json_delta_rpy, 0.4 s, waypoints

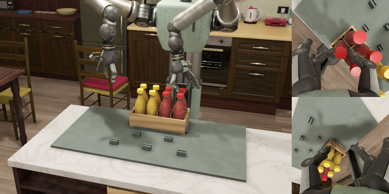R 480 -301 270, -1 1 -100, -72 -69 0, 53, tips 0 -36 145, 23 102 129, 0 35 147, -23 103 129. L 389 52 215, 21 24 -95, 68 -73 -3, 30, tips 0 26 144, 23 -77 145, 0 -21 147, -23 -78 145. Base. Camera 1870 228 824, -89 -22 -41, -25 97 1

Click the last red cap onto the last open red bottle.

{"right": {"position": {"x": 0.3, "y": 0.4, "z": 0.0}, "thumb": {"thumb_x": 0.0, "thumb_y": -0.1, "thumb_z": -0.1}, "index": {"index_x": 0.0, "index_y": -0.3, "index_z": 0.3}, "middle": {"middle_x": 0.0, "middle_y": -0.1, "middle_z": 0.1}, "ring": {"ring_x": 0.0, "ring_y": 0.4, "ring_z": -0.6}}, "left": {"position": {"x": -3.9, "y": 3.0, "z": 16.4}, "rotation": {"roll": 1.2, "pitch": 1.0, "yaw": 0.5}, "grip": 0.37, "thumb": {"thumb_x": 0.0, "thumb_y": 10.6, "thumb_z": 0.1}, "index": {"index_x": 0.0, "index_y": -12.0, "index_z": -6.5}, "middle": {"middle_x": 0.0, "middle_y": -11.5, "middle_z": -1.3}, "ring": {"ring_x": 0.0, "ring_y": -11.0, "ring_z": -6.0}}, "base": {"forward": 0.1, "left": -0.1, "turn_left": 0.0}}
